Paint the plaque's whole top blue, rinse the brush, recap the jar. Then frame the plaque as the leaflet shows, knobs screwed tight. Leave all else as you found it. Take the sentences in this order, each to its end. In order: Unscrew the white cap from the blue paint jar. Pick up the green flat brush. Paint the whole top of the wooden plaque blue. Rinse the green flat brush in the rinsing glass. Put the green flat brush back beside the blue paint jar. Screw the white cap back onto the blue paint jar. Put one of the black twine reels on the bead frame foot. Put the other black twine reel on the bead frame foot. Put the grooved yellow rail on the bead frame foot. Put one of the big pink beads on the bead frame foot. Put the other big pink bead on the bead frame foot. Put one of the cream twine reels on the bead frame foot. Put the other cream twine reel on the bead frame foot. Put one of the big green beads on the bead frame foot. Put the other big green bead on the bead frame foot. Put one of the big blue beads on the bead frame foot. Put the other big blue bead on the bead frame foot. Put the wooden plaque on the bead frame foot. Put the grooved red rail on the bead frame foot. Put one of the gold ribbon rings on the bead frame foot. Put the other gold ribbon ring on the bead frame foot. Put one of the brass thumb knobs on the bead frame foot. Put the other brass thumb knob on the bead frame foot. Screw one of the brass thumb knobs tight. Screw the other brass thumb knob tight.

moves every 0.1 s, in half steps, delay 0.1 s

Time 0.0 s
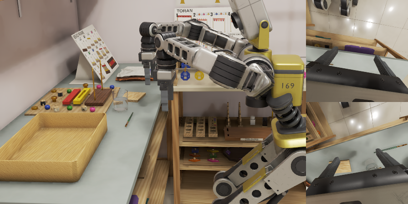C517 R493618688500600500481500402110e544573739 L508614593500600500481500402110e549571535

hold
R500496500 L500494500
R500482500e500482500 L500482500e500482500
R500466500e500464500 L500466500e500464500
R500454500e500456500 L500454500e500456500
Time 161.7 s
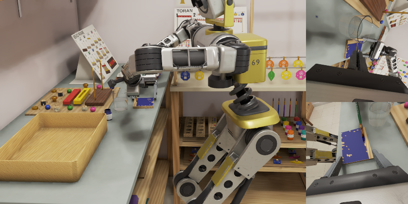C517 R485646711498567426400500503089e545576777 L477627679501563578502422563005e495570569

L499504477
L501506476
L499504475
L498504476
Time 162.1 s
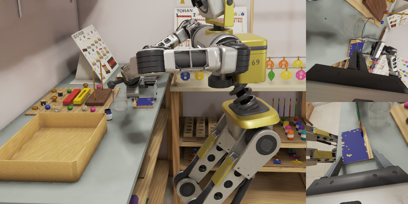C517 R485646711498567426400500503089e545576777 L476627674501563578502422563005e496571565

L498504479
L499504477
L498504476
L499504477
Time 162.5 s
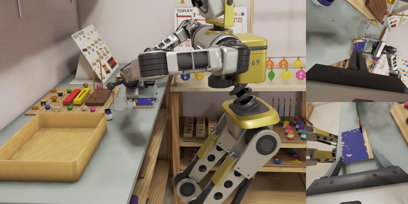C517 R485646711497567426400500504089e545576777 L476627669501563578502422563005e498572560

L499504477
L499504477
L498502479
L498494485
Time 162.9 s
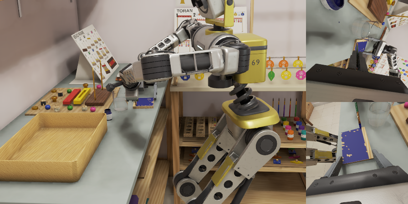C517 R485646711498567426400500503089e545576777 L476627665501563578502422563005e500573557

L498484493
L499484513
L500494530
L497500550
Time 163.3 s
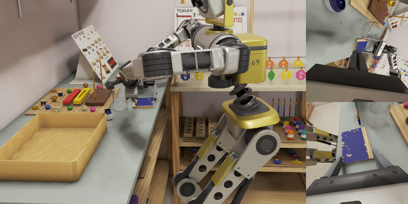C517 R485646711497567426400500504089e546576777 L476625665502565576502424565005e499570559

L498502567
L498502581
L499502584
L498502581
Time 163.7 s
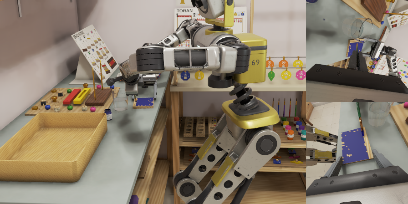C517 R485646711497567426400500504089e546576777 L476626681502565576502424564005e493568575

L498502572
L499508548
L499514524
L500510506
